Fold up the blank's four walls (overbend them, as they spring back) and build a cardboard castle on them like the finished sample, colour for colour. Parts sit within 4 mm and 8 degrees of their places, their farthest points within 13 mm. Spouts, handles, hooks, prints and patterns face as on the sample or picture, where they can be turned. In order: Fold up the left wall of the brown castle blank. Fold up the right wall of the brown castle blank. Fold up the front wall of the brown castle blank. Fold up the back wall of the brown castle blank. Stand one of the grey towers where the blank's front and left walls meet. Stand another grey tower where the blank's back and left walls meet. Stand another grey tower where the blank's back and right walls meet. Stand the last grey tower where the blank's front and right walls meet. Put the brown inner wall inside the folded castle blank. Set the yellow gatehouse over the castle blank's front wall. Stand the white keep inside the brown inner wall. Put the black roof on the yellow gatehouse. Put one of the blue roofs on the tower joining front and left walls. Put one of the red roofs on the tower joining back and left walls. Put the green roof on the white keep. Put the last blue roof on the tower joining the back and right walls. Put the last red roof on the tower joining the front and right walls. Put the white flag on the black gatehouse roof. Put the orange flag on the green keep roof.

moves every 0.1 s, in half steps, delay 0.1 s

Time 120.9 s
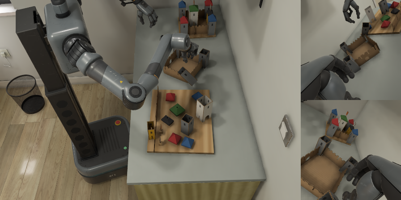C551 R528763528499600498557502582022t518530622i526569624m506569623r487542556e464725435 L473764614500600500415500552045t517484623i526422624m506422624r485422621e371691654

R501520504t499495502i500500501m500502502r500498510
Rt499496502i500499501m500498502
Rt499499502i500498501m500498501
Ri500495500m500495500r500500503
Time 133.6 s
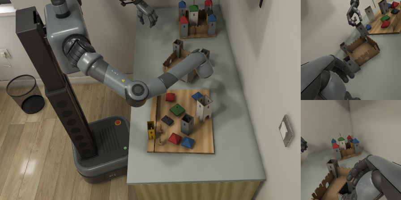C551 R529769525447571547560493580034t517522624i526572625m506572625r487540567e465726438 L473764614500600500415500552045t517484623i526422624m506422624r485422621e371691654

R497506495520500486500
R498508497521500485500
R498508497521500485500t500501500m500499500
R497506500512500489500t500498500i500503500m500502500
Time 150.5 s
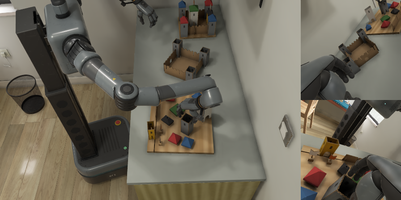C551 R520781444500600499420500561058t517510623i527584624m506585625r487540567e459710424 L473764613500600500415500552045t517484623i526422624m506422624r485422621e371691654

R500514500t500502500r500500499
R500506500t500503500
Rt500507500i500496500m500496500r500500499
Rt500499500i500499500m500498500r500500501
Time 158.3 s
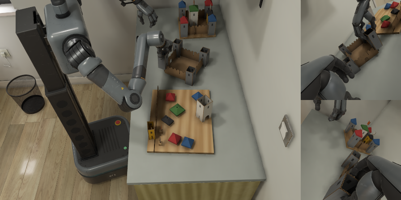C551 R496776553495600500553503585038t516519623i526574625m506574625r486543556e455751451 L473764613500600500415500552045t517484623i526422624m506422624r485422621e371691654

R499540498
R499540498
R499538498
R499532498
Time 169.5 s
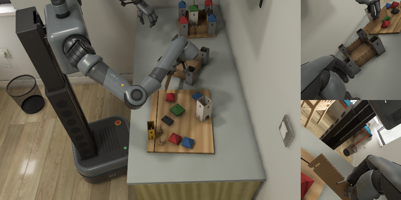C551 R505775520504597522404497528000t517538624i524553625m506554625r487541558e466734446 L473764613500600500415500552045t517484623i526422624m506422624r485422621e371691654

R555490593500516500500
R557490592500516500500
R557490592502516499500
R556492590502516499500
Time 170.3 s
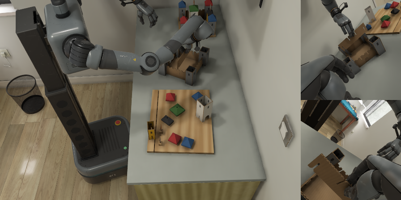C551 R527773555506598520412495546000t517538624i524553625m506554625r487541558e478725483 L473764614500600500415500552045t517484623i526422624m506422624r485422621e371691654

R510528510
R503518500
hold
hold
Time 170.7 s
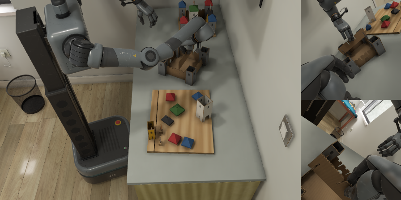C551 R529778557507598521412496548000t517538624i524553625m506554625r487541558e477723490 L473764613500600500415500552045t517484623i526422624m506422624r485422621e371691654

hold
R500506500502502499500
R499512498
R500518497502502499500
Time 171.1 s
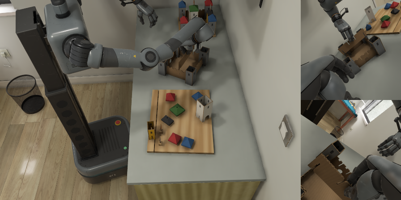C551 R529779557507597522413496549000t517538624i524553625m506554625r487541558e477725489 L473764614500600500415500552045t517484623i526422624m506422624r485422621e371691654

R500520497
R499522498
R498524501
R498530501
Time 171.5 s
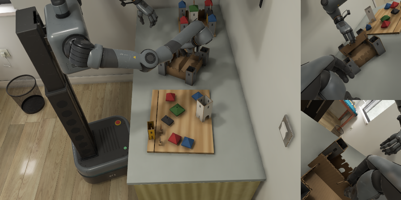C551 R529783557508597522413496549000t517538624i524553625m506554625r487541558e476726489 L473764614500600500415500552045t517484623i526422624m506422624r485422621e371691654

R500536500
R500538500
R500538500
R500536500
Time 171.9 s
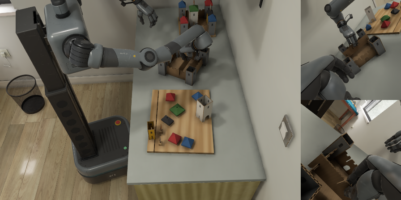C551 R528792557508597522413496549000t517538624i524553625m506554625r487541558e475727494 L473764614500600500415500552045t517484623i526422624m506422624r485422621e371691654

R500532500
R500524500
R500514500
R500510500
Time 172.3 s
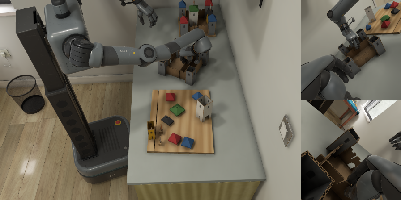C551 R528797557508597522413496549000t517538624i524553625m506554625r487541558e474725499 L473764614500600500415500552045t517484623i526422624m506422624r485422621e371691654

R500510500
hold
hold
hold
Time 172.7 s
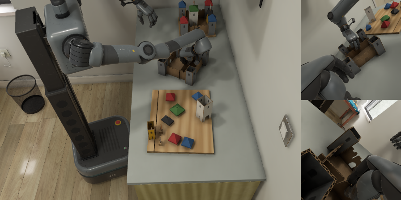C551 R528798557508597522413496549000t517538624i524553625m506553625r487541558e474724501 L472764613500600500415500552045t517484623i526422624m506422624r485422621e371691654

R502502499
hold
R500502500
hold
R500500500
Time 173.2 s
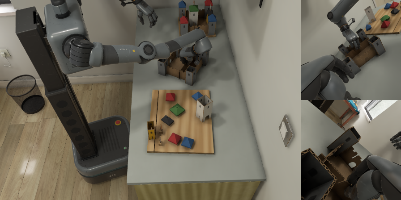C551 R529798557508597522413496549000t517538624i524553625m506553625r487541558e474724501 L473764613500600500415500552045t517484623i526422624m506422624r485422621e371691654

hold
hold
hold
Ri500496499r500501500
Rt501504499i500498499m500498499
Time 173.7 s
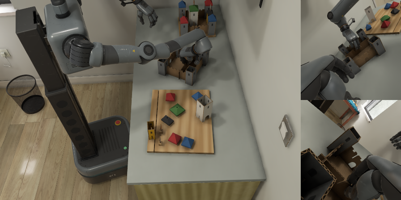C551 R529798557508597522413496549000t517538624i524553625m506554625r487541558e474724501 L473764613500600500415500552045t517484623i526422624m506422624r485422621e371691654

Rt500499500i500500499m500501500r500499500
Ri500501500r500499500
Rt500499500i500502500m500502500
Rt500498500i500502500m500502500
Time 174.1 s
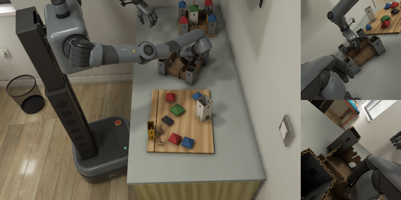C551 R529798557508597522413496549002t517537624i524555625m506555625r487541558e474724501 L473764614500600500415500552045t517484623i526422624m506422624r485422621e371691654

Rt500497500i500503500m500504500
R500500500t500494500i501507500m500507500r500500503
Rt500496500r500499506
Rm500503500
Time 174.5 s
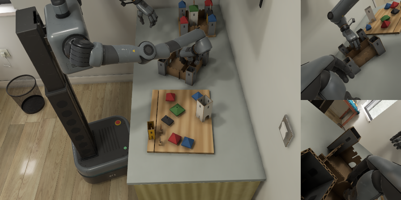C551 R529798557508597522413496549013t517532624i525561625m506561625r487541561e474724501 L473764614500600500415500552045t517484623i526422624m506422624r485422621e371691654

Rt500501500i500500499m500499500r500500505
R500494500t500499500i500502500m500501500r500500503
R499486498i500502500
R497470495
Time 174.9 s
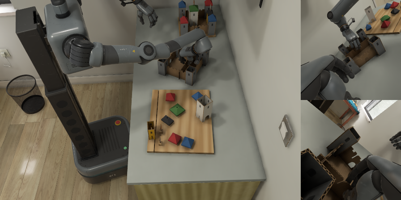C551 R529796557508597522413496549015t517531624i525563625m506562625r487540566e474725499 L473764614500600500415500552045t517484623i526422624m506422624r485422621e371691654

R495452489i500499500
R490436475500498500500t500495500i500505500m500505500
R482430461498494501500t500489500i501510500m500511500
R473438441497490500500t500485500i501515500m500515500
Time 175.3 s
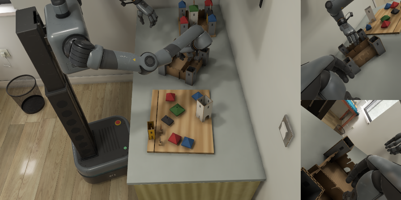C551 R527786554508597521412497548021t517528624i525566625m506566625r487540566e475729488 L473764614500600500415500552045t517484623i526422624m506422624r485422621e371691654

R465452422496488501500t500487500i501513500m500513500
R459472409494488502500
R457486403494486502500e481512406
R456494402494486502500e477506408
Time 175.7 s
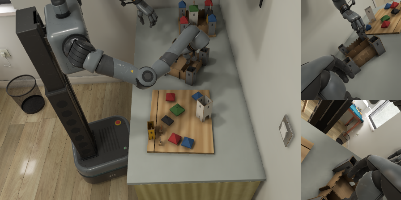C551 R519777537507598518409499541050t516514624i527580625m506580625r487540566e474733469 L473764613500600500415500552045t517484623i526422624m506422624r485422621e371691654

R458494402494486502500e477490408
R458494402496486501500e479478410
R458496402494486502500e476464410
R457498403494486502500e473460416
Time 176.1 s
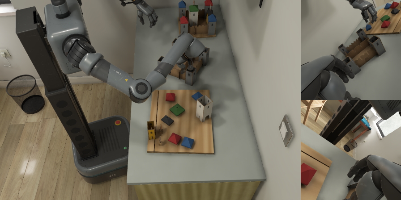C551 R510776516505599515405500532051t516513624i527581625m506581625r487540566e468732448 L473764614500600500415500552045t517484623i526422624m506422624r485422621e371691654

R457496403494486502500e465464422
R457494403494486502500
R460494404494486502500
R458496402494486502500
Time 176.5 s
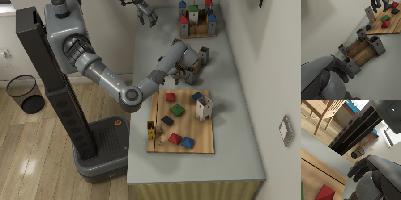C551 R499774493504599511402501521051t516513624i527581625m506581625r487540566e458722428 L473764613500600500415500552045t517484623i526422624m506422624r485422621e371691654

R458496402494486502500
R458496402494486502500
R460494404494486502500
R458494405492486503500
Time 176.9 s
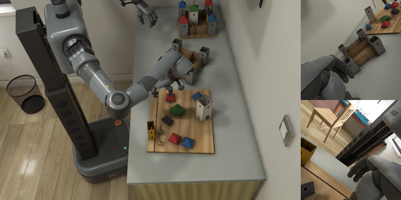C551 R490773472502600507401501511051t516513624i527581625m506581625r487540566e447712415 L473764613500600500415500552045t517484623i526422624m506422624r485422621e371691654

R458496405492486503500
R458496405492488503500e453412472 Le500502500
R458494402494488502500
R461496410494488502500
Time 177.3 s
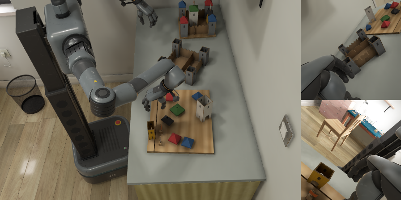C551 R481772454501600502400500503051t516513624i527581625m506581625r487540566e439700410 L473764613500600500415500552045t517484623i526422624m506422624r485422621e371691654

R467498425494490502500
R477504450496492501500
R490512475
R496514491
